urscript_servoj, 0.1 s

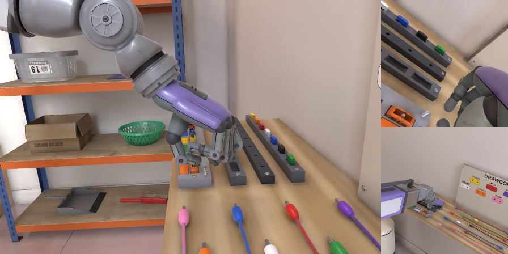R joints -13 73 70 -3 -38 7, 667 148 35, -3 0 -100, 99 15 -3, 0, tips 17 35 104, 18 62 105, 7 36 86, -9 31 78, -18 32 70. Torso joints 697. Base. Camera 740 -242 212, -22 94 -28, 98 21 -5
servoj([-0.2209, 1.2809, 0.070, -0.0606, -0.6666, 0.1135])
rq_move(255)
set_thumb([0.017, 0.035, 0.104])
set_index([0.018, 0.062, 0.105])
set_middle([0.007, 0.036, 0.086])
set_ring([-0.009, 0.031, 0.078])
set_little([-0.018, 0.032, 0.070])
set_torso([0.697])
set_base([0.000, 0.000, 0.0000])

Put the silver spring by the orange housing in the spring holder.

servoj([-0.2529, 1.2654, 0.073, -0.0918, -0.6526, 0.1653])
rq_move(254)
set_thumb([0.017, 0.037, 0.103])
set_index([0.018, 0.059, 0.104])
set_middle([0.007, 0.035, 0.083])
set_ring([-0.009, 0.030, 0.074])
set_little([-0.017, 0.032, 0.067])
set_base([0.000, 0.000, 0.0001])
